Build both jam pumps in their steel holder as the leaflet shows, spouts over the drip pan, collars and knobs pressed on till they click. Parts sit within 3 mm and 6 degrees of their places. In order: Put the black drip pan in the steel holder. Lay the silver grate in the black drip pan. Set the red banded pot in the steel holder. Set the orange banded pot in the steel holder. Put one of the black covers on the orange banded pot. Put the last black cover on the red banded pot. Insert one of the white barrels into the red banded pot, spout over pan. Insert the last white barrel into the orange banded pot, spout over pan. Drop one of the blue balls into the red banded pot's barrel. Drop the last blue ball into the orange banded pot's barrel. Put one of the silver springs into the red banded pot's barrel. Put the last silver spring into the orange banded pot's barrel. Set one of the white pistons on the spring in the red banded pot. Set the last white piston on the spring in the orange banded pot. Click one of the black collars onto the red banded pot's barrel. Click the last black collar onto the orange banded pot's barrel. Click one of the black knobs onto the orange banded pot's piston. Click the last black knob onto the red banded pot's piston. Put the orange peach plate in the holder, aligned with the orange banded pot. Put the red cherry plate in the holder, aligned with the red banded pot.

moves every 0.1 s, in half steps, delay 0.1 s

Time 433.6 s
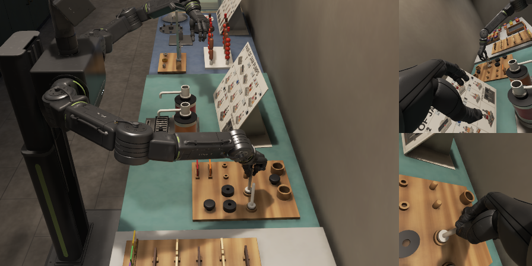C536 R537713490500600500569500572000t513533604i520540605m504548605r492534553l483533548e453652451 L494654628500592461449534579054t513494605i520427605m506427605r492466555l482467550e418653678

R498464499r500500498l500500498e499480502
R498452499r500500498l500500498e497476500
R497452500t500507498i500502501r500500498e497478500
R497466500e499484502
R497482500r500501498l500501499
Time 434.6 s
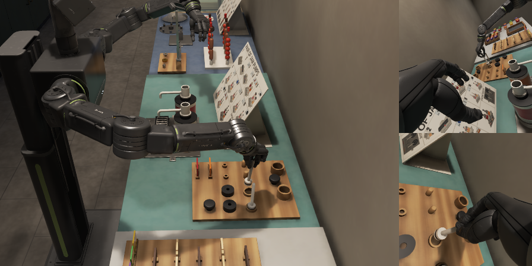C536 R537704491500600500569500572000t513533604i519540605m504548605r492535549l482534544e453647451 L494654628500592461449534579054t513494605i520427605m506427605r492466555l482467550e418652678

R461466574503494503500
R451456595505492507500t499507498m501493497
R442452608504492508500t499508497r499501499e506458518
R441450613504492508500t499510497i500498499m500492496e509456523
R440448614504492508500e511452530
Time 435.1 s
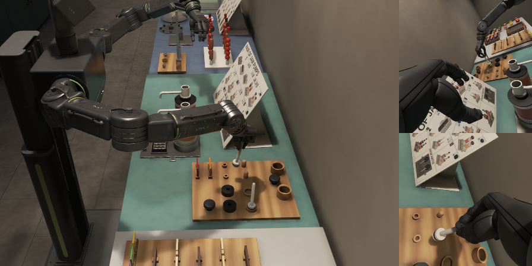C536 R527695511496600502565501576000t513533604i520540605m506548605r491536547l482535543e453639452 L494654628500592461449534579054t513494605i520427605m506427605r492466555l482467550e418653678

R440448614505492510500i500499500e513456534
R438448616506492508500m499491495
R438450616506492508500
R440450614506490508500
R440448614505490510500e520462557
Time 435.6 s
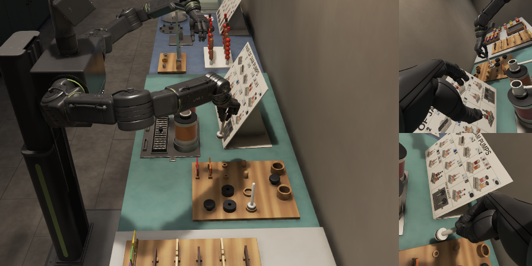C536 R514685536490599505560502580000t513533604i520540605m504548605r491536547l482535543e456630460 L494654628500592461449534579054t513494605i520427605m506427605r492466555l482467550e418653678

R440448614504492508500
R440448614504492508500
R440450614505492507500t498508496i499498499m501492496
R441450613506492508500e514470573
R441450613506492508500e512470576
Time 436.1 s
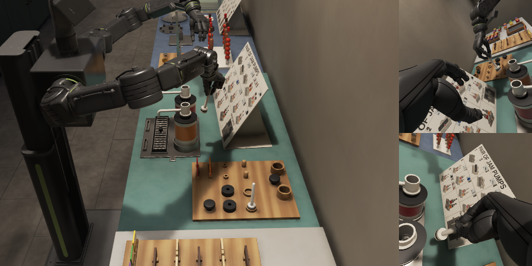C536 R502674562484598506555504583000t513533604i520540605m505548605r491536547l482535543e459622474 L494654628500592461449534579054t513494605i520427605m506427605r492466555l482467550e418653678

R439448611506492508500t498509497i499500500e509470582
R439448611505490507500t498506499i500503501m499495498e508476583
R442454605505492507500e507482582
R454474585503494505500t499506498i501501501m500493497e505492568
R468496557503496505500t499507497i500499500m500490495e507500548
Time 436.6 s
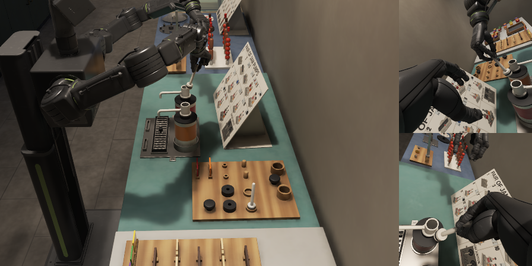C536 R491664583478597508550504586000t512533604i519541605m505549605r491536547l482535543e460617488 L494654628500592461449534579054t513494605i520427605m506427605r492466555l482467550e418653678

R482504527t499505498i500499500m500491496
R491504511m499492496
Ri500501500
R497500497m500492496
hold
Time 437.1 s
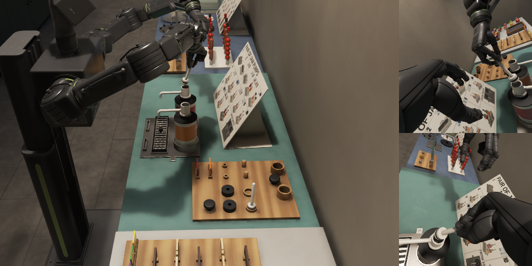C536 R488665589476597508549504587000t512532604i519539604m505548605r491536547l482535543e461616495 L494654628500592461449534579054t513494605i520427605m506427605r492466555l482467550e418652678

R498500496
R498510496
R498520496498498499500
R497522497
R497518497
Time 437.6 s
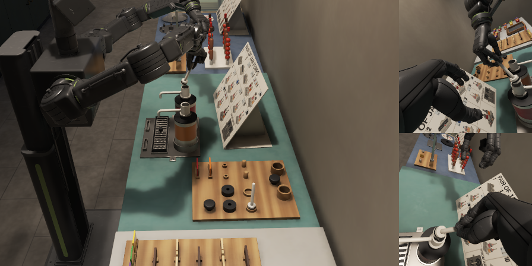C536 R488668589477597508548505587000t511532604i519538604m505548605r491536547l482535543e462617494 L494654628500592461449534579054t513494605i520427605m506427605r492466555l482467550e418652678

R500510497500500497500
R501504496498500496500
R493498499493500486500
R483498504488500477500
R474498509485500471500
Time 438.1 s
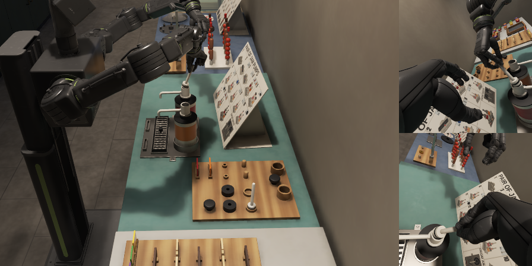C536 R488669589481598505548504587000t511532604i519538604m505548605r491536547l482535543e461617495 L494654628500592461449534579054t513494605i520427605m506427605r492466555l482467550e418652678

R470498514483500470500
R470502514485500471500e458442546
R471508512485500474500t500507497i501504501
R479518506491500482500
R487526502495500490500
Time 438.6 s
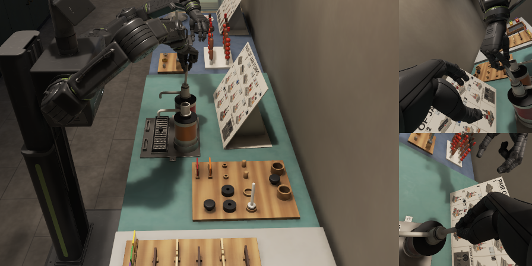C536 R483670592502600494549504587000t511532604i519538604m505548605r491536547l482535543e453605503 L494654628500592461449534579054t513494605i520427605m506427605r492466555l482467550e418652678

R493538499
R497546497
R497552497
R498548499e521526510
R497534497e519524503
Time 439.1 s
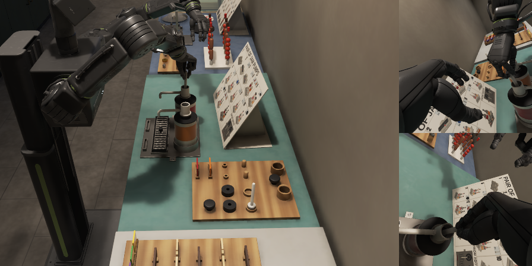C536 R482679592504600493549504587000t511532604i519539604m505548605r491536547l482535543e452604507 L494654628500592461449534579054t513494605i520427605m506427605r492466555l482467550e418652678

R497516497t501507498i501503501m499493497
hold
hold
hold
hold
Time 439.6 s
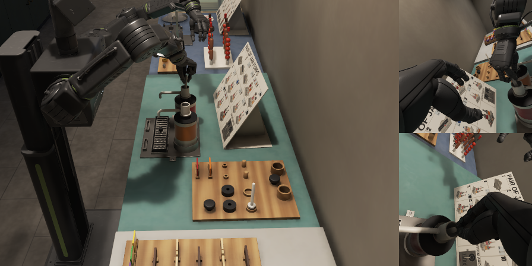C536 R482682592505600493549504587000t512532604i519539605m504548605r491536547l482535543e454607507 L494654628500592461449534579054t513494605i520427605m506427605r492466555l482467550e418652678

hold
hold
hold
R498500496t500503499i500501500m500496498
Rt499500500i500501500m500499500
Rt500499500m500501500
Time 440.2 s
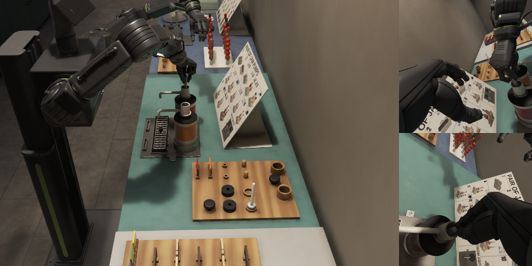C536 R482683592505600493549504587000t512531604i519538604m504548605r491536547l482535543e455607507 L494654628500592461449534579054t513494605i520427605m506427605r492466555l482467550e418652678

Rt500499500i500503501m500502500
Rt501498500i501505502m500503500
Rt501498500i501508502m500503500
Rt501491500i501517501m500509500r500498502l500500501
Rt500489500i501520500m500511500r500499503l501497503
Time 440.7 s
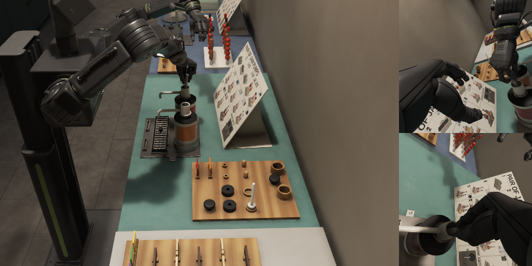C536 R482683592504600493549504587006t512528604i519543606m504552605r491536547l482535543e455607507 L494654628500592461449534579054t513494605i520427605m506427605r492466555l482467550e418652678

Rt500492500i500516500m501507500r500499506l501498504
Ri500507499m501502500r500499504l500499502
Rr500500503l500500501
Rm500499500r500500502l500500501
hold
Rr500500502l500500501
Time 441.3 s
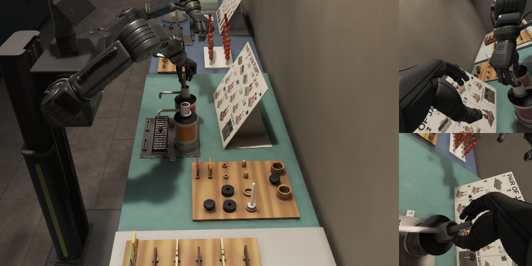C536 R482683592504600493549504587028t512519604i520560605m505560605r491534554l482533548e455607507 L494654628500592461449534579054t513494605i520427605m506427605r492466555l482467550e418652678

R497486497l500500501
R497464497l500500501
R506440490500502500500l501500501
R524424475500504500500l501500501
R544422454502508501500
R564432431503512500500l500500501e502502436
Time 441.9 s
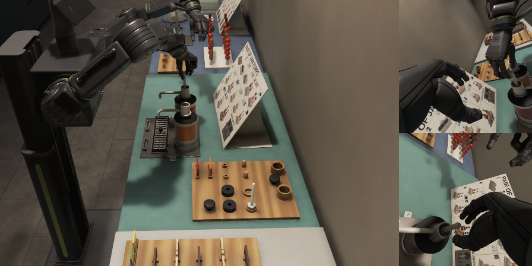C536 R485673590504600493551504586028t512519604i520560605m505560605r491534556l482533549e454606501 L494654628500592461449534579054t513494605i520427605m506427605r492466555l482467550e418652678

R574452410503514500500e501508428
R572480393503514500500e499512421
R563504383502514501500
R554524378502514501500
R548536376502514501500
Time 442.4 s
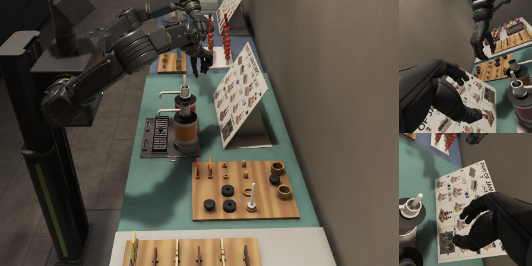C536 R499666569503600495559503581028t512519604i520560605m505560605r491534556l482533550e454609483 L494654628500592461449534579054t513494605i520427605m506427605r492466555l482467550e418653678

R548540376503516500500e492530417
R547540377503516500500e488530422
R547540377500514500500e486532427
R545540376500514500500e487540429
R545540376500514500500e485544432
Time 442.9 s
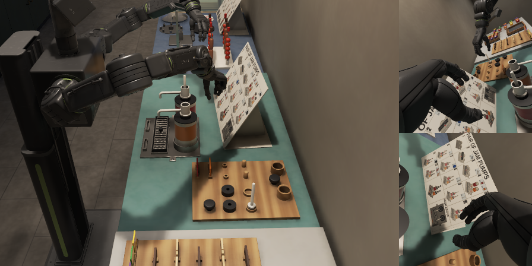C536 R510675543502600496567501574028t512519604i520560605m505560605r491534556l482533550e451616465 L494654628500592461449534579054t513494605i520427605m506427605r492466555l482467550e418653678

R545540376502514501500e483546436
R545542376502514501500e484546442
R547540377503514500500e484546447
R547540377503514500500
R545540376501514498500
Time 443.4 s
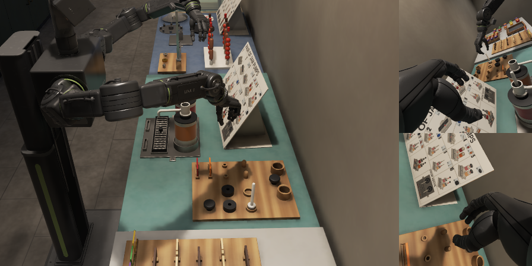C536 R519683519501600498574501567028t512519604i520560605m505560605r491534556l482533550e448624454 L494654628500592461449534579054t513494605i520427605m506427605r492466555l482467550e418653678

R545540376500516500500
R545540376500516500500e494544474
R547540377502514501500e497542482
R545540379503514500500
R544540380501514498500
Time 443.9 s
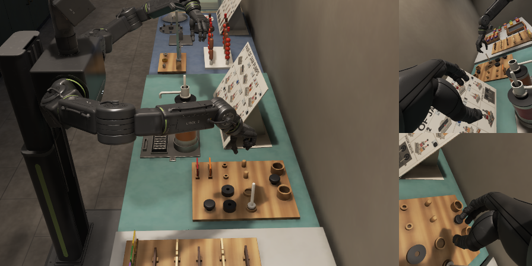C536 R531693490500600499581500558028t512519604i520560605m505560605r491534556l482533550e446636445 L494654628500592461449534579054t513494605i520427605m506427605r492466555l482467550e418653678

R537542398501512498500
R527544428500510500500
R514538459
hold
R501508496
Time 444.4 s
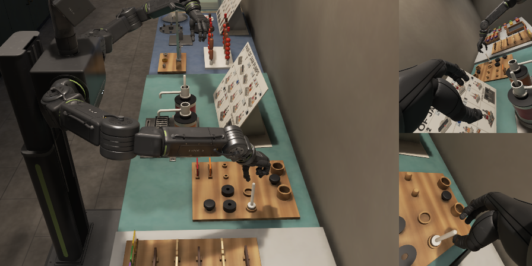C536 R537702473500600501585500552028t512519604i520560605m505560605r491534556l482533550e447643445 L494654627500592461449534579054t513494605i520427605m506427605r492466555l482467550e418653678

hold
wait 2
R497498500
R497502500t500502500i500498500m500497500
R497518503t500504500i500496500m500495500
R496536505i500496500m500495500
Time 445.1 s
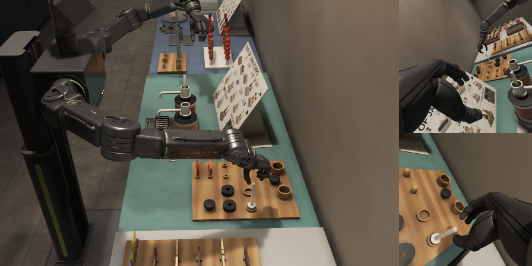C536 R538703472500600500585500552026t513520604i520559605m505558605r491534556l482533550e447644445 L494654628500592461449534579054t513494605i520427605m506427605r492466555l482467550e418653678

R496550505498500499500t500503500i500496500m500495500e510520506
R497554503t500503500i500496500m500495500e509520508
R499538502t500503500i500496500m500495500e509514508
Rt500503500i500496500m500495500e506510505
Rt500503500i500496500m500495500
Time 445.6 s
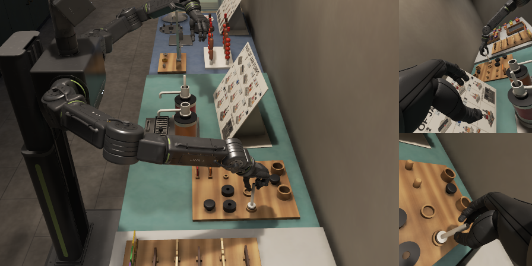C536 R538713473500600500585500552014t513525604i520552605m505550605r491534556l482533550e449648446 L494654628500592461449534579054t513494605i520427605m506427605r492466555l482467550e418652678

Rt500504500i500496500m500495500
Rt500504500i500495500m500495500
Rt500504500i500495500m500495500
Rt500499500i500495500m500499499
Rt500502500i500498500m500498499
